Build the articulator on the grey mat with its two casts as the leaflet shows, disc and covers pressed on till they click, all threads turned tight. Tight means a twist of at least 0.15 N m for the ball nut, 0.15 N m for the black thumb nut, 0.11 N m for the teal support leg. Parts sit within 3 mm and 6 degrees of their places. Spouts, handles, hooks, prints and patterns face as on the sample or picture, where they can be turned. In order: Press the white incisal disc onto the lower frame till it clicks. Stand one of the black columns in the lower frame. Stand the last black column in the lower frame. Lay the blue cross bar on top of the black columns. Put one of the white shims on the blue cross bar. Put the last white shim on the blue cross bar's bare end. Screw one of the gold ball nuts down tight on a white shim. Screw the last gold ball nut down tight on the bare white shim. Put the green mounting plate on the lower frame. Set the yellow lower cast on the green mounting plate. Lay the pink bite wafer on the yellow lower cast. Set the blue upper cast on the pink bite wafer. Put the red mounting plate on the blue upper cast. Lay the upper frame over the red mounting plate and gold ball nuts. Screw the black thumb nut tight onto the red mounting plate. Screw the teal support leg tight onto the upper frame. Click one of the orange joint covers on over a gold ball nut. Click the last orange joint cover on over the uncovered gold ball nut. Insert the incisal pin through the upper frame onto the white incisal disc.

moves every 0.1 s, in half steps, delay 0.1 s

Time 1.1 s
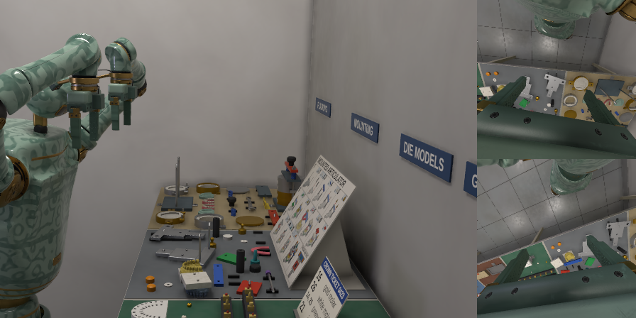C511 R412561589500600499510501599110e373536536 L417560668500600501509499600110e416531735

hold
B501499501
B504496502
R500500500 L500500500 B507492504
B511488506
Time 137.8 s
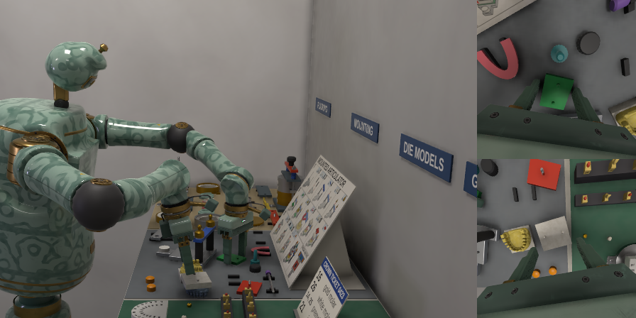C511 R477629565519598504521500402073e441571495 L506644620500600500445500417062e463568674

L498500500500500500479
hold
hold
hold
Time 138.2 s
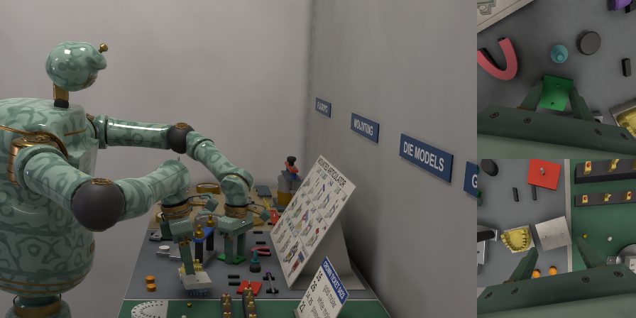C511 R477629565519598504521500402073e441571495 L506644620500600500445500417049e463568674

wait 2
L500482500500498500500
L500458500500490500500
L500430500500472500500
L498412502500452500500
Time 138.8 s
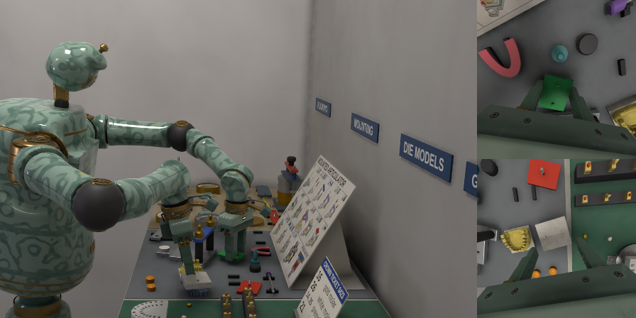C511 R477629565519598504521500402073e441571495 L506640620500600500447500415049e463565675

L494402502500440500500
L488400502500434500500
L462418507500430500500
L432438512500426502500
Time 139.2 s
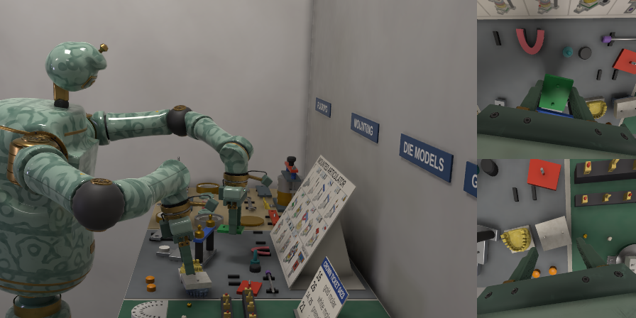C511 R477629565519598504521500402073e441571495 L504620620500600500487500401049e462553678

L411462519500430502500
L401482521500434502500
L399498519500434502500
L405514517500430502500
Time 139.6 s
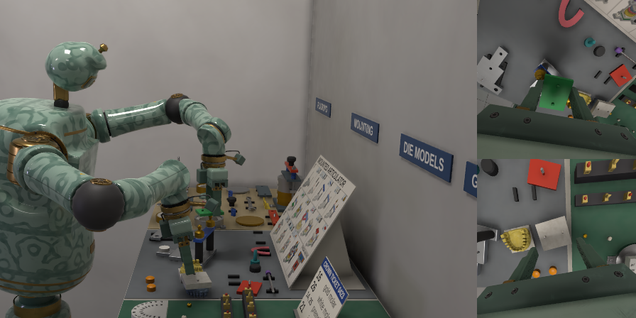C511 R477629565519598504521500402073e441571495 L487611624501600500539499408049e459547691

L430546512500426502500
L458578507500426502500
L478596503500432502500
L492592502498442502500
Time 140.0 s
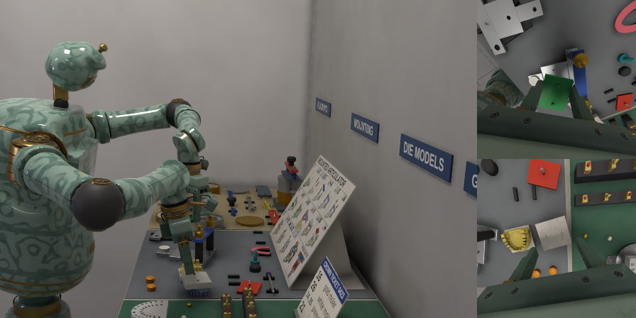C511 R477629565519598504521500402073e441571495 L472620627501600500581500442049e459554697

L496570500498456500500
L498546500500472500500
L498524498500486500500
L500508500500494500500
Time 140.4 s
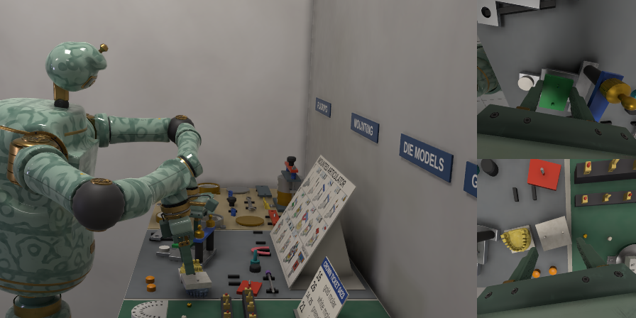C511 R477629565519598504521500402073e441571495 L471636627500600500596500473049e460566697

L500502500
hold
hold
hold
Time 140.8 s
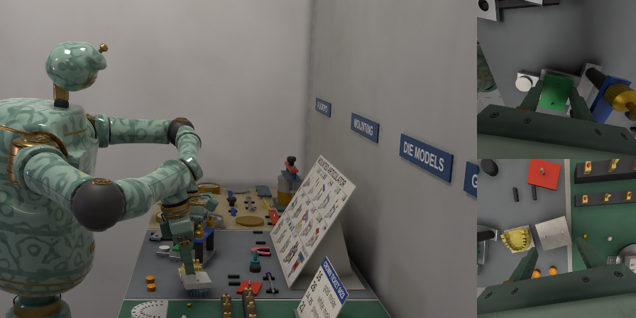C511 R477629565519598504521500402073e441571495 L471638627500600500597500475049e460567697

L498500500
L498504500
L500510500
L500510500
L498510500
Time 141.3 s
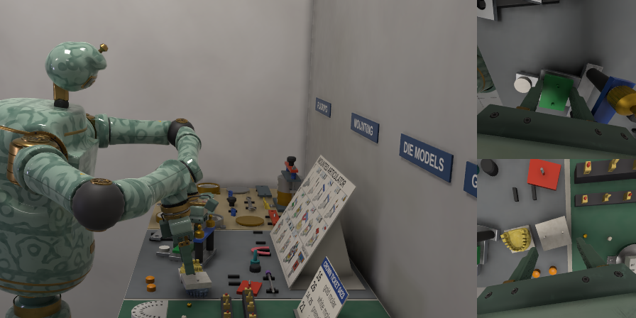C511 R477629565519598504521500402073e441571495 L471639627500600500597500475049e460567696

L498508500
L500508500
hold
L498502500
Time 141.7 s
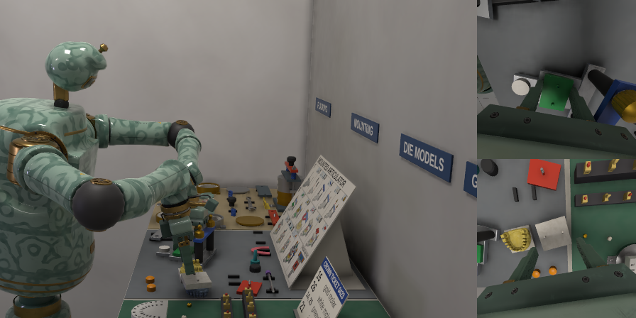C511 R477629565519598504521500402073e441571495 L471641627500600500597500475049e460569696

hold
hold
L498500500500500500510
L498500500500500500509
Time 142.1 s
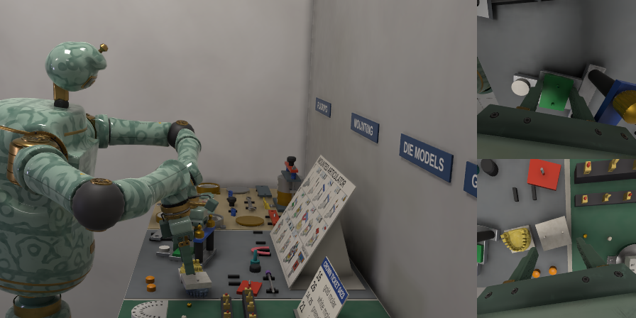C511 R477629565519598504521500402073e441571495 L471641627500600500597500475049e460569696

hold
hold
R498498502 L500498500
R497500520 L500484500498502500500
R497500544 L500464502498506500497
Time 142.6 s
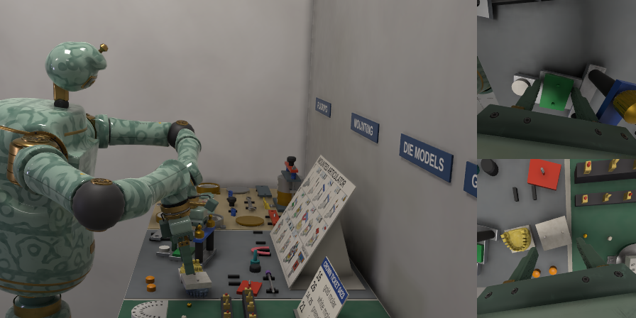C511 R477629566519598504521500402073e441571495 L471641626500600500597500475058e460569696

R494500574 L500446502500528500500
R493500592 L500434500500556500500
R493500580 L500426500500574500500
R494500556 L504424502500580498496
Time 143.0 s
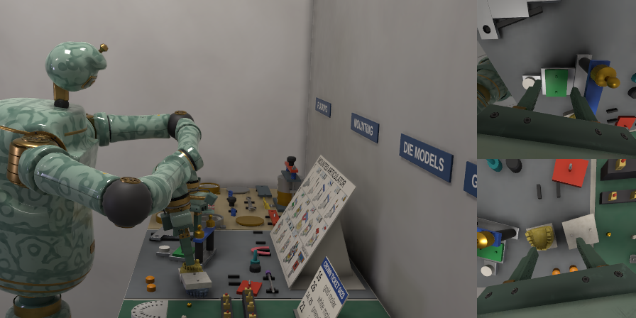C511 R476629582519598504521500402073e452573506 L471629627500600499585500448055e460561697

R495498530 L514432502500582498500
R498498512 L524446505500582500500
L542462507502582500500
L556478512502582500496
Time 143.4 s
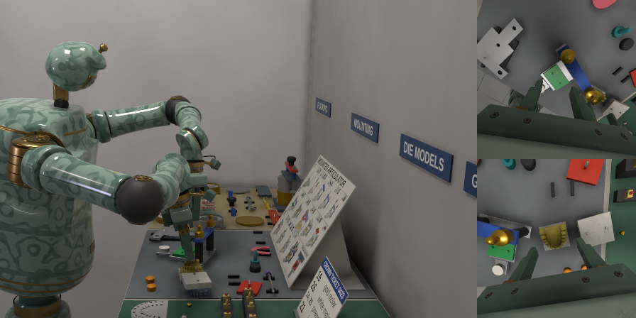C511 R475629588519598504521500402073e457574513 L475615628500600499540499408051e458549698

L566492514500582500500
R498500500 L572504516500582500500
L571518516500584498500
L568528514500584498495
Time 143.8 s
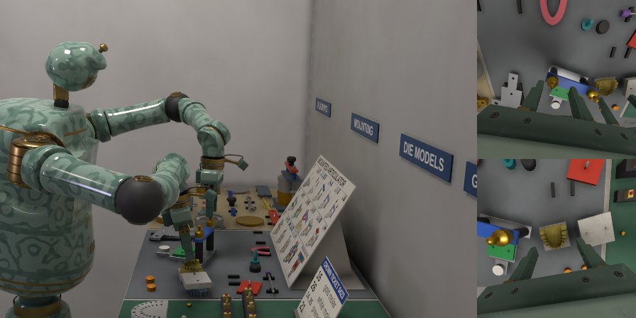C511 R475629588519598504521500402073e457574513 L490614631499600500479500402047e458546695

L566538514500584498500
L562546514500582498500
L560550514500582498500
L558552514500582500496
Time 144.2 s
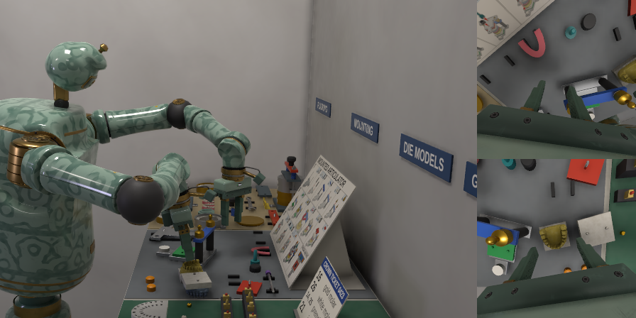C511 R475629588519598504521500402073e457574513 L504623634499600500426500433042e461551689

L558554514500582500500
L556552512500578498500
L542540509500560498500
L528528507500542498500
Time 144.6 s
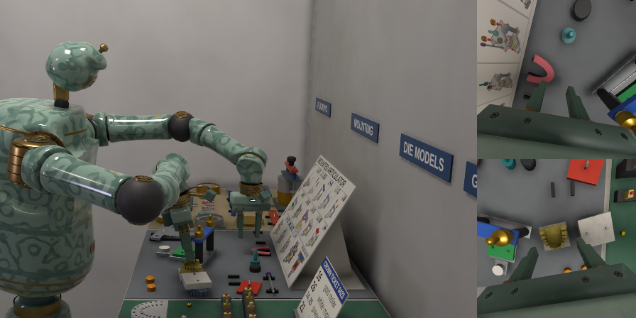C511 R475629588519598504521500402073e457574513 L517633636499600501401499485038e463560681

L514514502500522498500
hold
L500500500
L498500500500500500500
hold
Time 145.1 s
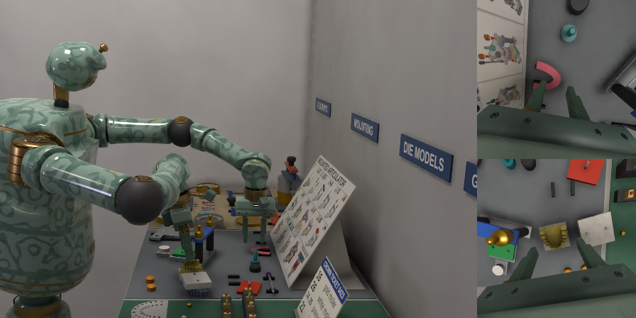C511 R475629588519598504521500402073e457574513 L519636637500600501400500499038e463563678

R500500500500500500503 L500498500
R500512504
R502528506
R502540506500500502500
R500546504
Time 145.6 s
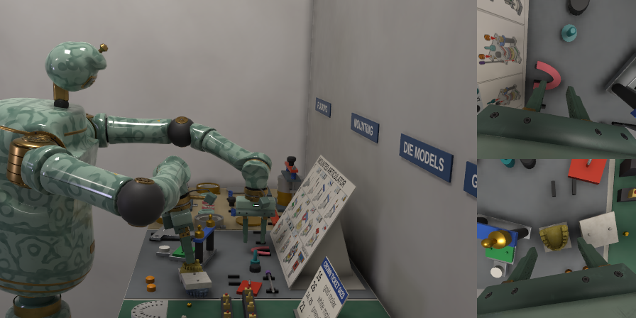C511 R475632588519598504521500402076e457575514 L520636637500600501400500499038e463564678

R500546502
R500542500
R498532500
R498520500
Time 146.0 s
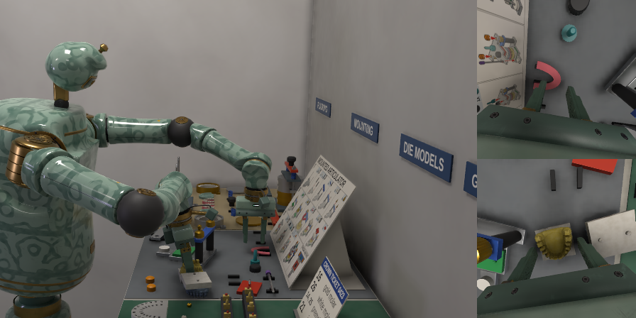C511 R476642589518598504521500402076e457581515 L520636637500600501400500499038e463564678

R500510500
R500502500
hold
R498498500500500500481
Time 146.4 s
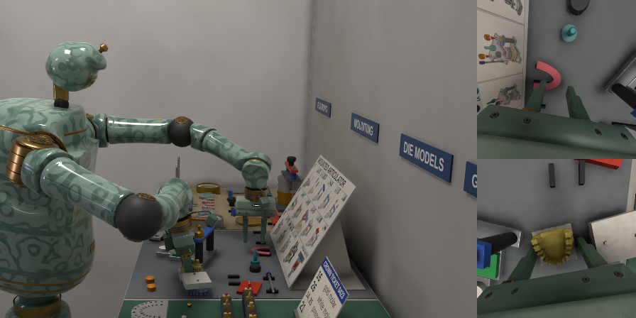C511 R476645589518598504521500402076e456583515 L520636637500600501400500499038e463564678

hold
hold
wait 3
R500480500500502498500
R500458500500504498500
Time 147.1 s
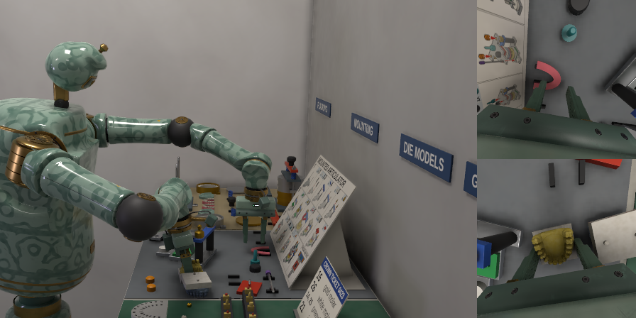C511 R476645589518598504521500402066e456583515 L520636637500600501400500499038e463564678

R498432500500510500500
R498412500500516500500
R498400502498520500500
R496400510498522500500
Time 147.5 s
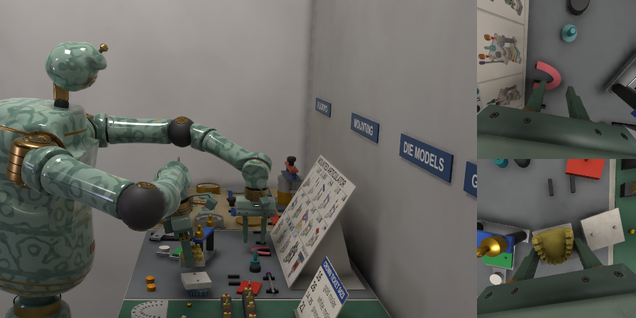C511 R476632589520598503514500401066e458576515 L520636637500600501400500499038e463564678

R491416536500524500500
R486438566500524500500
R481464587498524500500
R479486597498522500500
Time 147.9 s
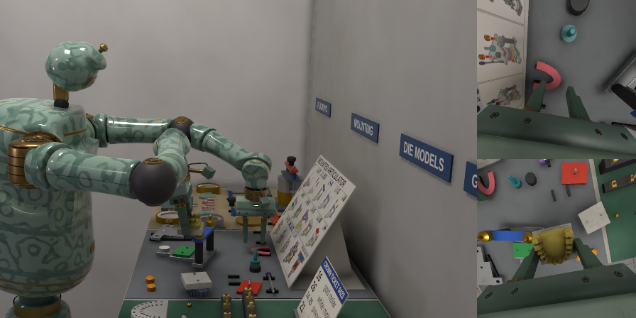C511 R474614596520598499496500400066e464566525 L519636637500600501400500499038e463564678

R479498599500522500500
R479506593502520500500
R484534573502514500500
R490564550500510500500e500536554
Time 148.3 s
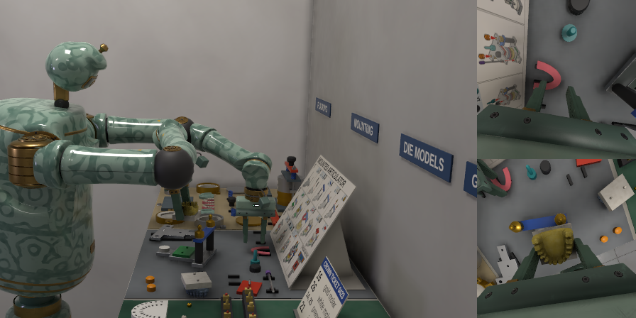C511 R470613617519598494479498402066e469565549 L520636637500600501400500499038e463564678

R495584526e499540526
R498590508e498538506
R498572498502500498500e498526498
R498544498e498516496
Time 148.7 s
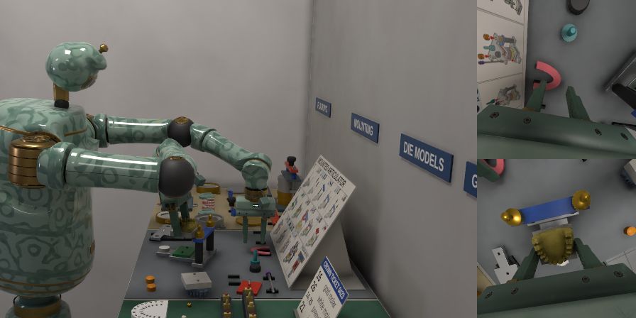C511 R469630624519598493475498403066e469573556 L519636637500600501400500499038e463564678

R498522498
R500510498
L498500500
hold
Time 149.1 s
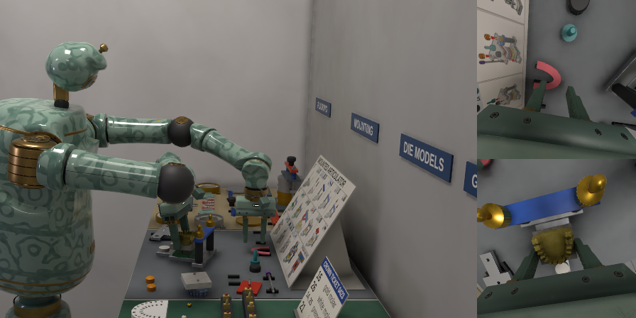C511 R469637624519598494475499403066e469575556 L520636637500600501400500499038e463564678

hold
R498498500
R498502500
R500508502500500502500
R500510502
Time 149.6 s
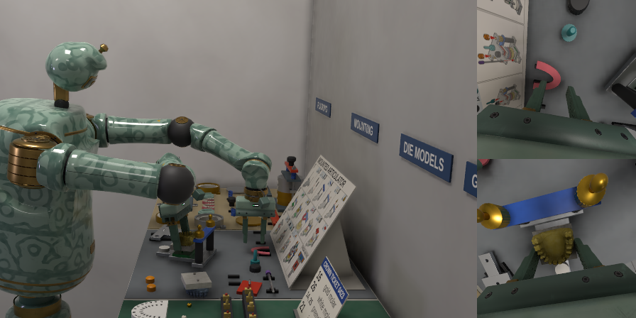C511 R469638624519598494475499403066e469576556 L519636637500600501400500499038e463564678

R500508500
R498506500
R498506500
R498504500
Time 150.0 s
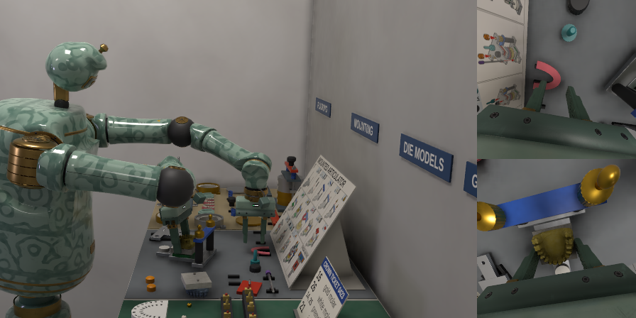C511 R469640624518598494475499403066e469577556 L519636637500600501400500499038e463564678

hold
R500502500500500500500
hold
R498498500
hold
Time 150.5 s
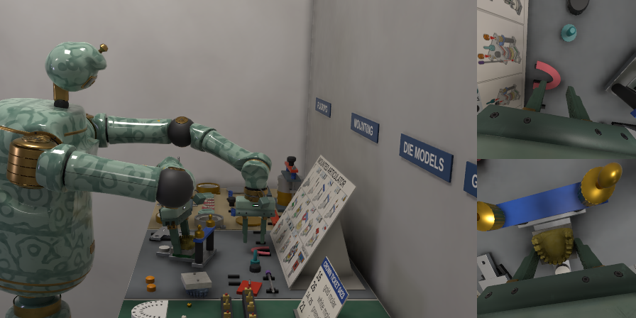C511 R469640624519598495475500403066e469578556 L519636637500600501400500499038e463564678

hold
hold
R500498500500500500510
R500500500500500500508
hold
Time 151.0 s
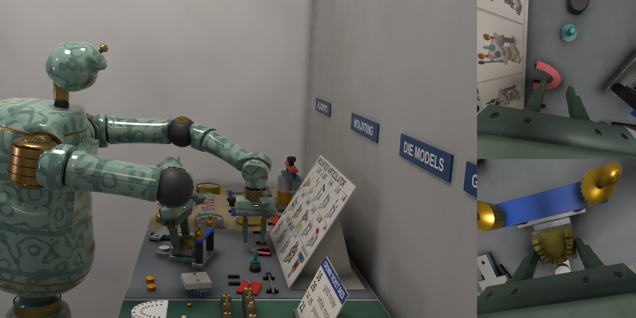C511 R469640624518598494475499403076e469577556 L519636637500600501400500499038e463564678

R498488500 L500510498
R498472500 L504526496498502500500
R500458498 L504530496
R500446496 L500526498
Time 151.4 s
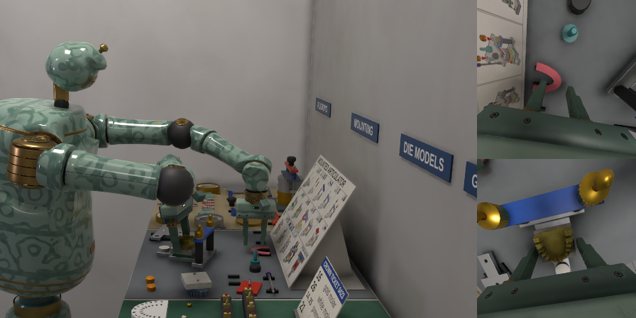C511 R469637624518598494475499403074e469576556 L520639636500600500400500500038e463566677

R503440480500494502500 L498516500
R511440456502486504503 L496510500500500500482
R520440437502482506500
R522440427502480508500 L498510500
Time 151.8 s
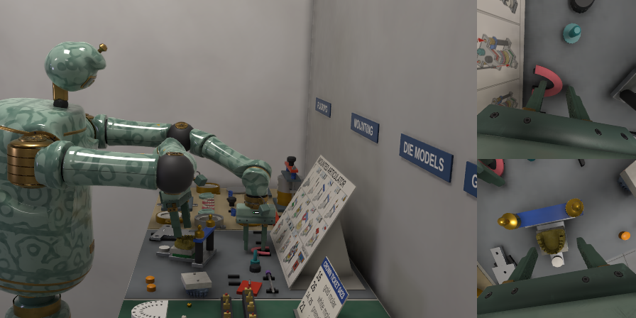C511 R470625619517598496479500402077e469568550 L520641636501600500400501500034e463568676

R523448419500478510500
R525464409500478510500
R527482405500478508500
R527498403500478508503
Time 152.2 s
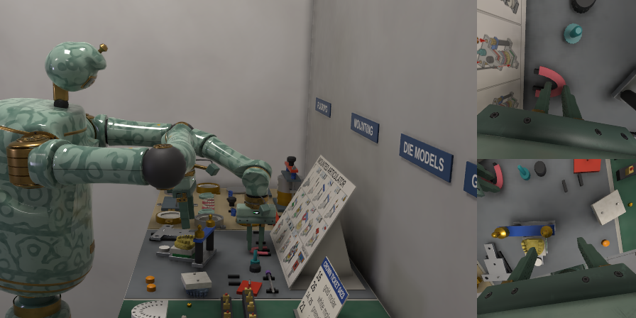C511 R475614602511599499495500400077e465561530 L521641636501600500400501500021e463567676

R527516405500478508500
R527532409500478508500
R525548417498478508500
R520558425498478508500
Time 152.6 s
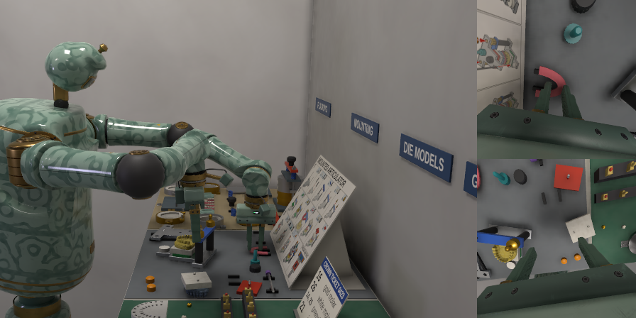C511 R481617581505600501512500401080e456561511 L521641636501600500400501500021e463567676

R518554439498482506500
R513540456498488504500
R507520476498494502500
hold
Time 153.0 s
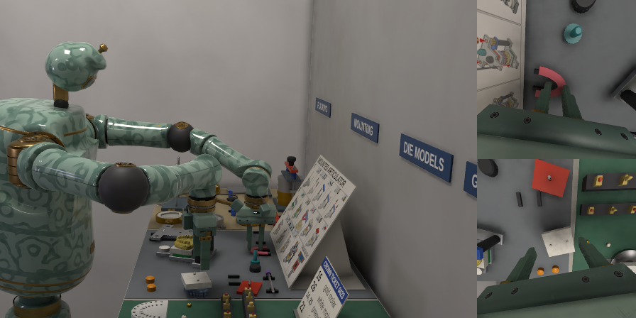C511 R485628567500600500526500403080e451566504 L520641636501600500400501500021e463567676

hold
hold
R502500500
L500500500500500500500
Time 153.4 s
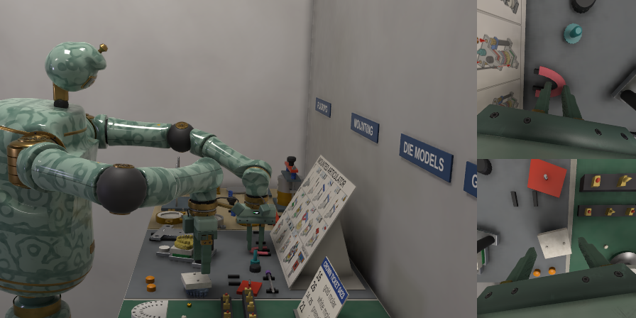C511 R485629566499600500526500404080e450566503 L520641636501600500400501500021e463567676

hold
hold
hold
L498498500
hold
